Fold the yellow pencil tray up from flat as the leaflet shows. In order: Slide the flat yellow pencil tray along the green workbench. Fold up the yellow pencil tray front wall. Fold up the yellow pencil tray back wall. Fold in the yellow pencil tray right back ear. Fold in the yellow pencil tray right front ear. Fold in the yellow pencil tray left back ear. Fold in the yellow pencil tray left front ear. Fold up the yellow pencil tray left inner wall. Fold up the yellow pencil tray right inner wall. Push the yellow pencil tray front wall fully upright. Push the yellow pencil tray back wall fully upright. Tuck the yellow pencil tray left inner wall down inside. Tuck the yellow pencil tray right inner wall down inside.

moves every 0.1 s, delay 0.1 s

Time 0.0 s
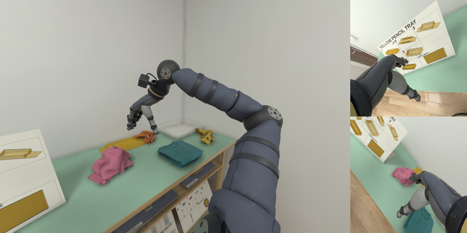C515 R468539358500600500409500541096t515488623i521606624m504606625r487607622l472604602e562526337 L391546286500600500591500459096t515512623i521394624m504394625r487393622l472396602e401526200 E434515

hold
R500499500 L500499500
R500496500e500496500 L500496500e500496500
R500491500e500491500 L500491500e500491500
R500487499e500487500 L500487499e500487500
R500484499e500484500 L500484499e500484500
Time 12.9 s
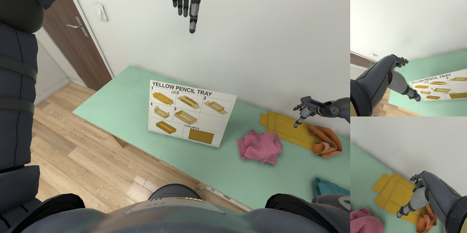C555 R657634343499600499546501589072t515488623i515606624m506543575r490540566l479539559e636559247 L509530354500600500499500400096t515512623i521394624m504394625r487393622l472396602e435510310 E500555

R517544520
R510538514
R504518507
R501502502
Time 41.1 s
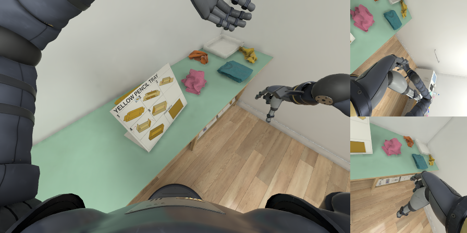C555 R589599331500600500500500600072t515488623i515606623m506543575r490540566l479539559e637549241 L536511331590499455466433434096t515512623i521394624m504394625r487393622l472396602e417528313 E500555

L478454506452495465500e479522496
L469457515450495465500e479524495
L462464523448496465500e478524493
L456473530447498466500
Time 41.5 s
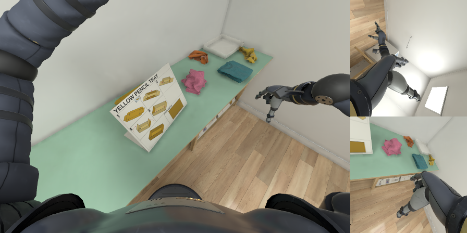C555 R589599331500600500500500600072t515488623i515606623m506543575r490540566l479539559e637549241 L525488336572432491431429484096t515512623i521394624m504394625r487393622l472396602e407537312 E500555

L451484536446499466500
L449496539446499466500
L448509541446500466500
L448520539447499465500
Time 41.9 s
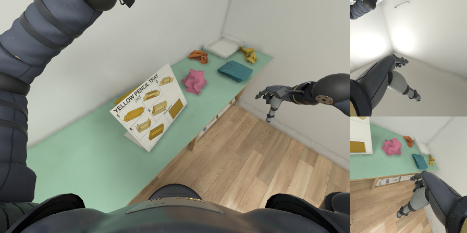C555 R589599331500600500500500600072t515488623i515606623m506543575r490540566l479539559e637549241 L502483355532424557405479525096t515512623i521394624m504394625r487393622l472396602e398546307 E500555

L450532536449498466500e483516487
L453542531452497467500e483514486
L456549524454496467500e484516486
L460554516456494468500e485513486
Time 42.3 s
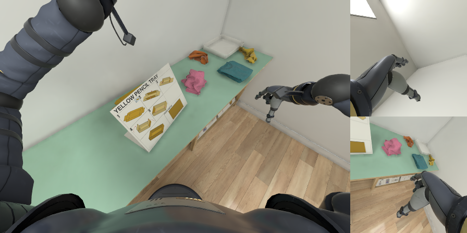C555 R589599331500600500500500600072t515488623i515606623m506543575r490540566l479539559e637549241 L479501372503480598412545512096t515512623i521394624m504394625r487393622l472396602e390553301 E500555

L463557509459492470500e487509486
L466557502462490473500e487509486
L469557495464488475500e490508488
L473555489467487478500e490505488
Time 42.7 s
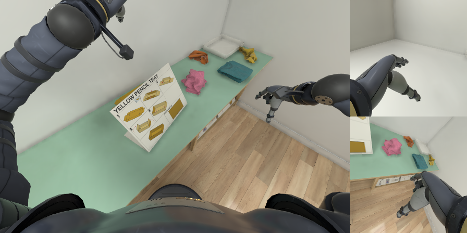C555 R589599331500600500500500600072t515488623i515606623m506543575r490540566l479539559e637549241 L463529375495541591441572464096t515512623i521394624m504394625r487393622l472396602e383559295 E500555

L476550485471487481500
L478546482473487484500
L480541481476487486500
L483535480479488489500
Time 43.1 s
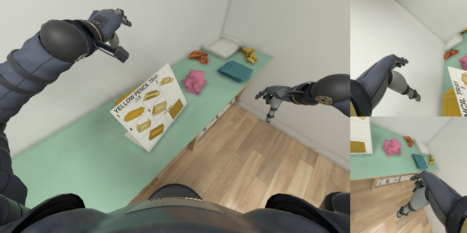C555 R589599331500600500500500600072t515488623i515606623m506543575r490540566l479539559e637549241 L452552367497577563472560425096t515512623i521394624m504394625r487393622l472396602e379562289 E500555

L485530481482489491500e494499492
L488524483485490493500
L490518485488491495500
L493514488491494497500
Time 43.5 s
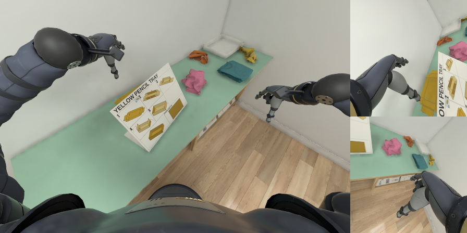C555 R589599331500600500500500600072t515488623i515606623m506543575r490540566l479539559e637549241 L446565358500591541493541409096t515512623i521394624m504394625r487393622l472396602e376562285 E500555

L495509492494496498500
L497505496497497499500
hold
L500500500
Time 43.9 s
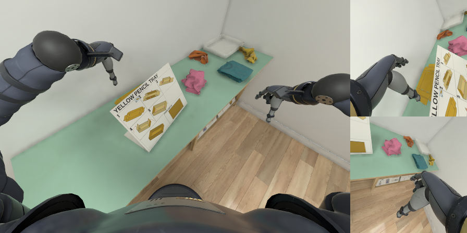C555 R589599331500600500500500600072t515488623i515606623m506543575r490540566l479539559e637549241 L444569355500594534500534406096t515512623i521394624m504394625r487393622l472396602e375563284 E500555

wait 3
Lm500501500
Li498500500m500515500r500508501l500502501
Li496500500m500547485r500538496l502520507
Li495500500m501554465r502562471l505551498
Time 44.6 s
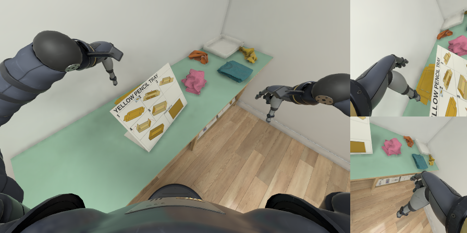C555 R589599331500600500500500600072t515488623i515606623m506543575r490540566l479539559e637549241 L444569355500594534500534406096t515512623i520394624m504405625r487400622l472398603e375563284 E500555

Lm502539454r502552450l507561471
Li498500500m502516466r503524452l505539452
Ll502512465
Ll500499484
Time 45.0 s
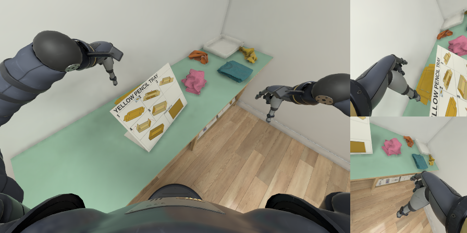C555 R589599331500600500500500600072t515488623i515606623m506543575r490540566l479539559e637549241 L444569355500594534500534406072t515512623i516395624m506456577r490460570l479462569e375563284 E500555

hold
L499500501l500499497
L488506513498501500500
L473513529495501500500
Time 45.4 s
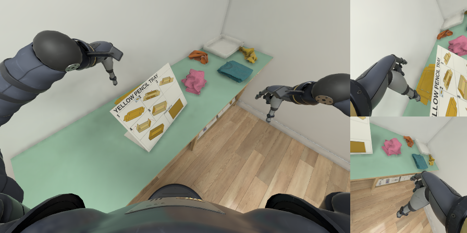C555 R589599331500600500500500600072t515488623i515606623m506543575r490540566l479539559e637549241 L443569356500594534499534406072t515512623i515394624m506457575r490460566l478461560e375563284 E500555

L465517537494500500500
L464518539495500500500
L466521537495501500500
L469525535494501500500
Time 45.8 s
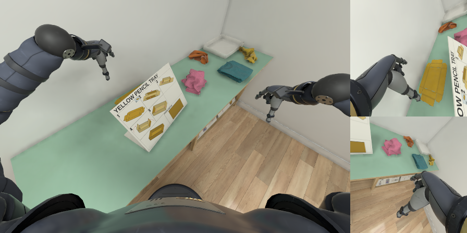C555 R589599331500600500500500600072t515488623i515606623m506543575r490540566l479539559e637549241 L429577371500597525499525403072t515512623i515394624m506457575r490460566l478461560e374564282 E500555

L473532531494500500500
L476539527495500500500
L480545522495500500500e506509505
L485549517495501501500
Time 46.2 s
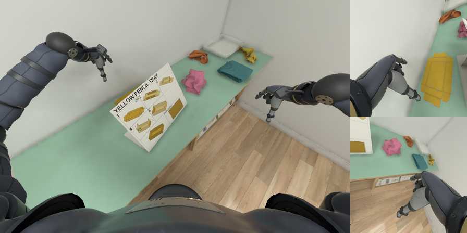C555 R589599331500600500500500600072t515488623i515606623m506543575r490540566l479539559e637549241 L417592384501599516498516401072t515512623i515394624m506457575r490460566l478461560e376567284 E500555

L490551513495501501500
L493553509495500500500
L495553507495500500500
L496554505494500500500
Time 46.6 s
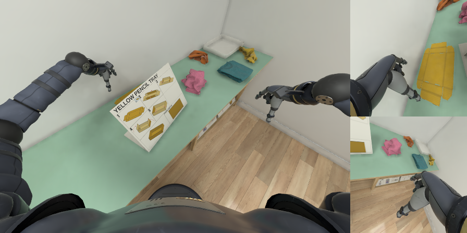C555 R589599331500600500500500600072t515488623i515606623m506543575r490540566l479539559e637549241 L412615389500600507497507400072t515512623i515394624m506457575r490460566l478461560e380573287 E500555

L497554504495500500500
L497553504496501501500e514514506
L497553504
L497551504
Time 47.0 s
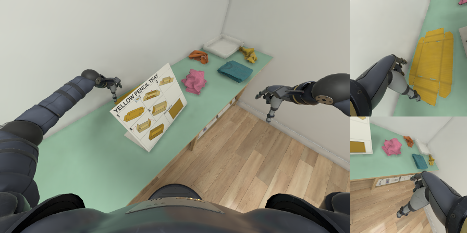C555 R589599331500600500500500600072t515488623i515606623m506543575r490540566l479539559e637549241 L411639391500600500496500400072t515512623i515394624m506457575r490460566l478461560e387581290 E500555

L498535502
L499513500
hold
hold
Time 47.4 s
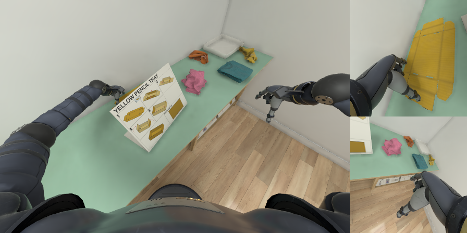C555 R589599331500600500500500600072t515488623i515606623m506543575r490540566l479539559e637549241 L410651392500600500496500400072t515512623i515394624m506457575r490460566l478461560e392586291 E500555

hold
hold
hold
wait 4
L500518500
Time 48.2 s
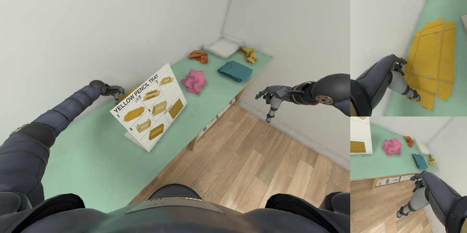C555 R589599331500600500500500600072t515488623i515606623m506543575r490540566l479539559e637549241 L410651392500600500496500400072t515512623i515394624m506457575r490460566l478461560e392586291 E500555

L500535499
L501533499
L500520500
L500513500
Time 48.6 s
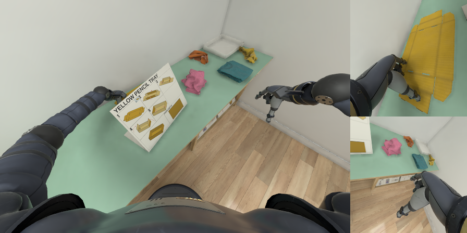C555 R589599331500600500500500600072t515488623i515606623m506543575r490540566l479539559e637549241 L410662392500600500496500400072t515512623i515394624m506457575r490460566l478461560e396590292 E500555

L499510499
L494509492
L487509485
L477509476t500499500
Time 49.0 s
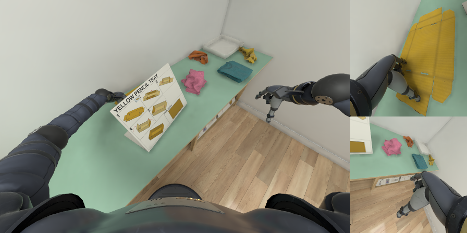C555 R588599331500600500500500600072t515488623i515606623m506543575r490540566l479539559e636549242 L409664392500600501496501400073t515513623i515394623m506457575r490460566l478461560e396591293 E500555

L470509467
L467509462500500502500t498499500e468494468
R498499501 L468509462500501505500i500502501
L469509462499501507500t497499500i500503501
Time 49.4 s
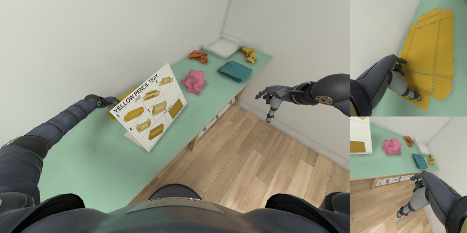C555 R588599331500600500500500600072t515488623i515606623m506543575r490540566l479539559e637549242 L399664380499600501496501400073t517512623i515393623m506457575r490460566l478461560e385590282 E500555

L471509463500500508500
R499500501 L470509463500500509500t497499500i500503501
L470509462499500509500i500503501
L471509461499500509500
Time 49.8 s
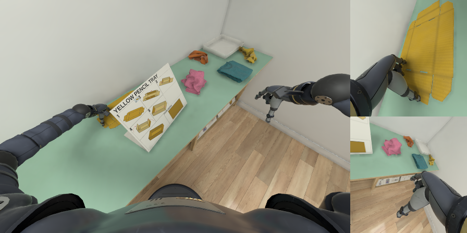C555 R588599331500600500500500600072t515488623i515606623m506543575r490540566l479539559e636549242 L386664365487599501496501400073t515513622i515393623m506457575r490460566l478461560e374585269 E500555

L472508461499500509500
L472508460499500509500t500498500
L473508460499500509500i501504501
L474508460499500508500t502497501
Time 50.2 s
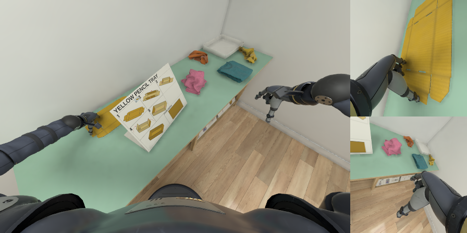C555 R588599331500600500500500600072t515488623i515606623m506543575r490540566l479539559e636549241 L373665349474596502496501400073t513513622i514393623m506457575r490460566l478461560e367579256 E500555

L474508460499500508500t503496501i502505502
L475508459499500508500t503494502
L477509459499500508500t504494502
L482508466t505497501
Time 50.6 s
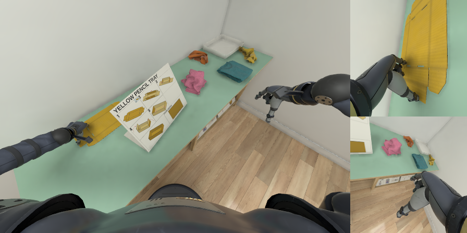C555 R588599331500600500500500600072t515488623i515606623m506543575r490540566l479539559e636549242 L362665333462592503495501400070t513510623i515394623m506457575r490460566l478461560e362571246 E500555

L487508476i502503501
L492508486t507499501
Lt507499501
hold
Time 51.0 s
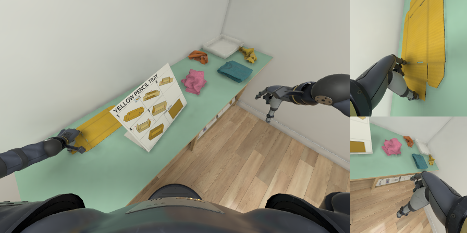C555 R588599331500600500500500600072t515488623i515606623m506543575r490540566l479539559e636549242 L357664324458591503495501400067t513508623i515396624m506457575r490460566l478461560e360565243 E500555

Lt507500500
Lt508500500i502501501
L499509496
Lt508500500
Lt508501500i501502500
Lt509501500
L499508497
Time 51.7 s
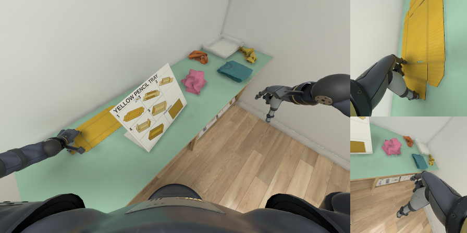C555 R588599331500600500500500600072t515488623i515606623m506543575r490540566l479539559e636549241 L357664324457590502495500400067t514508623i516395624m506457575r490460566l478461560e360565243 E500555

L499500497t510500500
L501490498
L509489512t508500500i501498499
L518494528500499499500t498502500i499495498
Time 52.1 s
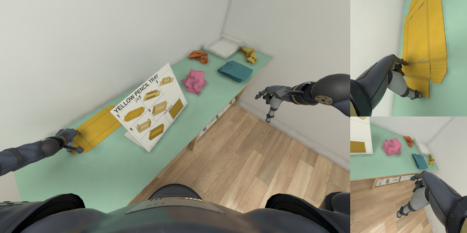C555 R589599331500600500500500600072t515488623i515606623m506543575r490540566l479539559e637549241 L358662323458591502495500400065t523508623i516400626m506457575r490460566l478461560e361562242 E500555

L524498535t493504500i499494498
L523500535500499499500t492503500e509527518
L514510522t495502500
L505519508
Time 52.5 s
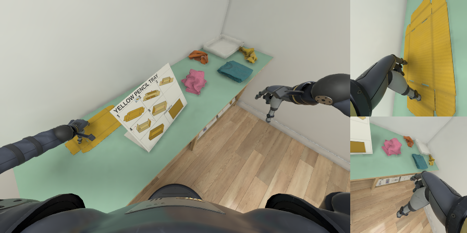C555 R588599331500600500500500600072t515488623i515606623m506543575r490540566l479539559e637549241 L367662338460592501497500400071t516512623i516396624m506457575r490460566l478461560e363572247 E500555

L500515500
L499509497
hold
Lt504499501
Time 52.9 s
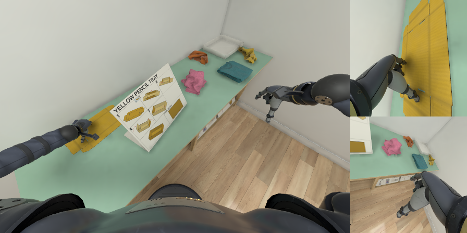C555 R588599331500600500500500600072t515488623i515606623m506543575r490540566l479539559e636549242 L367665339459591502497501400072t512513622i513395624m506457575r490460566l478461560e364577250 E500555

Li503499500
L497508494499500500500t505498501i504499500
L494508487499500501500
L490509477t506499501
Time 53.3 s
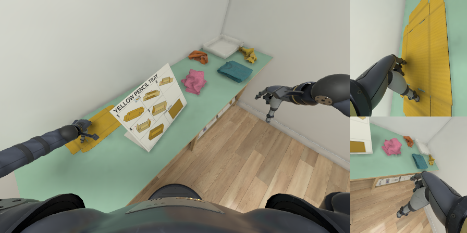C555 R588599331500600500500500600072t515488623i515606623m506543575r490540566l479539559e636549242 L367664338459591501497500400072t513512623i515394624m506457575r490460566l478461560e364577250 E500555

L484509464500500501500i503500500
L481509455t507500500
L481509452t507501500
L483509452t508501500
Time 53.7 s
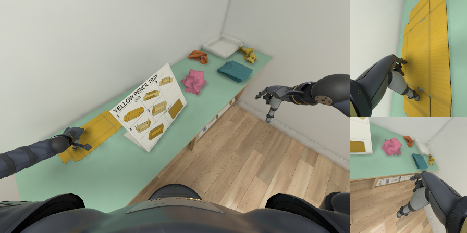C555 R588599331500600500500500600072t515488623i515606623m506543575r490540566l479539559e636549242 L361664324457590502497500400071t513511623i516394623m506457575r490460566l478461560e361568244 E500555

L486509452t508501500i501501500
L489509452t508501500
L493509452t508501500i500501500
L498509452500501499500t509501500
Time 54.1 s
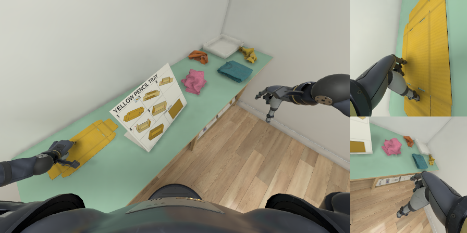C555 R588599331500600500500500600072t515488623i515606623m506543575r490540566l479539559e636549241 L355664305457590502497500400071t513512623i516394624m506457575r490460566l478461560e359554240 E500555

L505509452
L511509453t510501500i501501500
L518509456499501498500
L523509458t512501500
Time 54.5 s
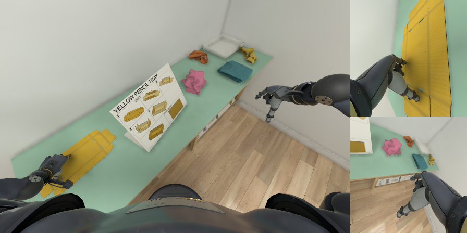C555 R588599331500600500500500600072t515488623i515606623m506543575r490540566l479539559e636549241 L358664287456590502495500400072t512512623i514395624m506457575r490460566l478461560e359546241 E500555

L527508460500500498500i503500500
L530508462500500498500t513500500i504500500
L531508464
L532508465499501498500t513499501i505500500
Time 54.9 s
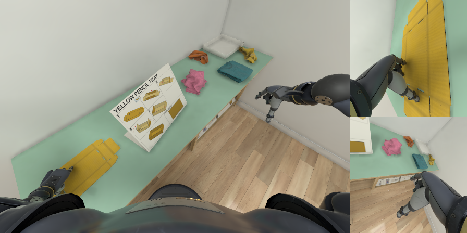C555 R588599331500600500500500600072t515488623i515606623m506543575r490540566l479539559e636549241 L369665272456590503494500400072t512513622i513395624m506457575r490460566l478461560e359546241 E500555

L533508465t512499501i505500500
L530508467t511499501
L523508474i506499500
L516505482t513500501
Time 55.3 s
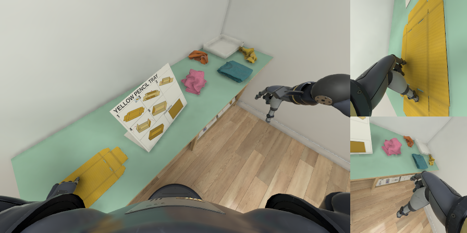C555 R588599331500600500500500600072t515488623i515606623m506543575r490540566l479539559e636549241 L382665260456590503493500400072t510512623i513394623m506457575r490460566l478461560e359552238 E500555

L509497489499500498500i507499500
L503487494t513500500
L500475498t508500500i504497499
L500466500t497500500i498497499
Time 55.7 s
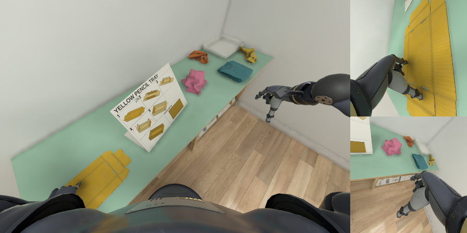C555 R589599331500600500500500600072t515488623i515606623m506543575r490540566l479539559e637549241 L385660256458590503493500400070t523512623i520397625m506457575r490460566l478461560e359551238 E500555

L501464500t494501500i496497499
L501470500t492500500i496498499
L500485500
Lt497500500
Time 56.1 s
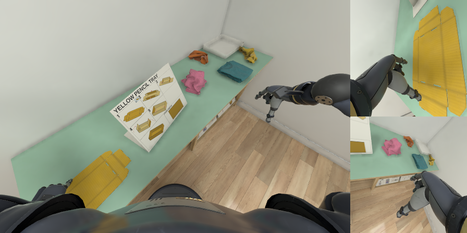C555 R588599331500600500500500600072t515488623i515606623m506543575r490540566l479539559e637549241 L385647257458591503493500400072t517512623i516394624m506457575r490460566l478461560e360537245 E500555

hold
L500500500
hold
hold
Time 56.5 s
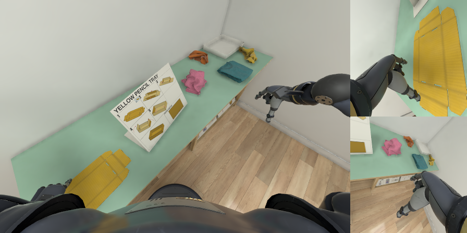C555 R589599331500600500500500600072t515488623i515606623m506543575r490540566l479539559e637549241 L385647257458591503493500400072t515512623i516394624m506457575r490460566l478461560e361536246 E500555

hold
hold
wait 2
B499500502
B491500511
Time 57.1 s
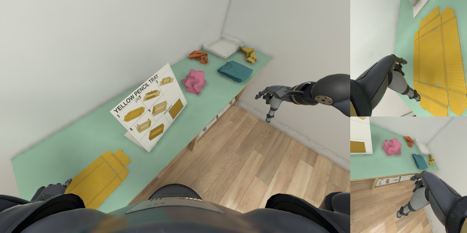C555 R589599331500600500500500600072t515488623i515606623m506543575r490540566l479539559e637549241 L385647257458591503493500400072t515512623i516394624m506457575r490460566l478461560e361536246 E500555

B478500526
L499500496 B465499542
R498497494 B455498556
R498497496 B448497564
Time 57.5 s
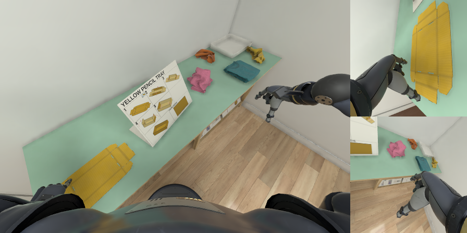C555 R588599331500600499500501600072t515488623i515606623m506543575r490540566l479539559e637549240 L385647256458591502493499400072t515512623i516394624m506457575r490460566l478461560e360536244 E500555

L500500498 B444497566
B445497564
B451497558
B460498548
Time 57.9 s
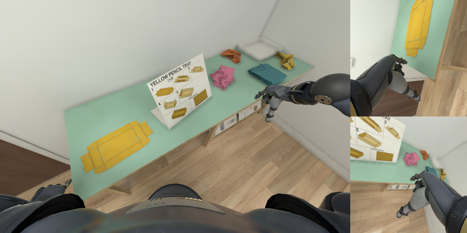C555 R588599331500600500500500600072t515488623i515606623m506543575r490540566l479539559e637549242 L385647256458591503493500400072t515512623i516394624m506457575r490460566l478461560e361536246 E500555

B471499533
R501502503 B485499517
R502502503 L501500504 B496499509
R502503503 L501500505 B500500517
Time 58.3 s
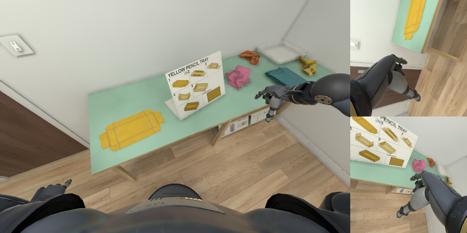C555 R588598332500600500500500600072t515488623i515606623m506543575r490540566l479539559e637549243 L385647257458591503493500400072t515512623i516394624m506457575r490460566l478461560e361537247 E500555

R500502502 B500500535
R498499500 L499500498 B500500551
B500499560
B500499564
